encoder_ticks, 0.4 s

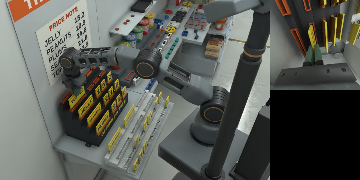R joints -26 55 48 0 76 -83, 613 268 1056, 1 0 -100, -95 -32 0, 5. Torso joints 575. Base. Camera -229 786 1897, 51 -56 -66, -74 -67 0
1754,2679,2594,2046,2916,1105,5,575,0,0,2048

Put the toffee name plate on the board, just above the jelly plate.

1753,2684,2606,2046,2899,1101,0,575,0,0,2048
